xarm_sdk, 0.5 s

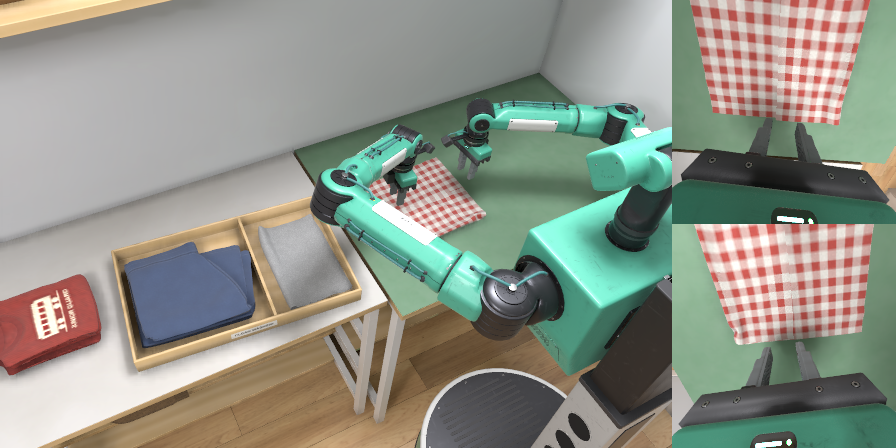R 625 -114 887, 0 0 -100, 100 7 0, 35. L 627 123 884, 0 0 -100, -100 9 0, 34. Base. Camera -338 843 2166, 57 -31 -76, -45 -89 3
right.set_servo_cartesian([625.0, -114.3, 886.8, -179.8, 0.1, 94.0])
right.set_gripper_position(270)
left.set_servo_cartesian([626.8, 122.5, 884.4, 179.8, -0.1, -95.1])
left.set_gripper_position(262)
base.move(0.0, 0.0, 0.0)

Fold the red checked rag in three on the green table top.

right.set_servo_cartesian([630.8, -113.1, 887.9, -180.4, 0.1, 89.8])
left.set_servo_cartesian([632.8, 121.6, 885.4, 179.7, -0.1, -90.8])
left.set_gripper_position(285)
base.move(0.1, 0.0, 0.0)
